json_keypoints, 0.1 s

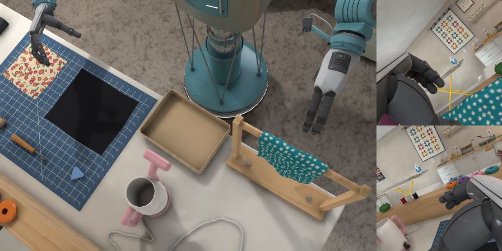R 539 -201 256, 18 93 -31, 98 -15 11, 96, tips 15 -12 123, 21 106 124, 4 106 125. L 434 486 399, 59 12 -80, -78 -16 -60, 56, tips 15 -11 124, 21 -82 126, 4 -82 125. Camera 724 472 1088, -20 -26 -94, -54 83 -12
{"right": {"points": [517.3, -313.4, 293.2, 481.6, -192.5, 250.0, 595.6, -210.0, 262.5], "thumb": [15.0, -12.0, 123.1], "index": [21.2, 105.6, 124.3], "middle": [4.0, 106.3, 125.3]}, "left": {"points": [362.6, 470.9, 494.5, 404.0, 479.7, 375.9, 463.2, 491.6, 421.7], "thumb": [15.3, -11.4, 124.4], "index": [21.1, -82.3, 125.6], "middle": [4.2, -82.2, 125.4]}}

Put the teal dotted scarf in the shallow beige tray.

{"right": {"points": [517.3, -313.5, 293.2, 481.6, -192.6, 250.0, 595.5, -210.0, 262.5]}, "left": {"points": [364.6, 470.5, 493.5, 406.3, 479.2, 375.2, 464.8, 491.1, 420.5], "thumb": [15.3, -12.4, 124.4], "index": [21.0, -83.0, 125.8], "middle": [4.2, -81.2, 125.4]}}
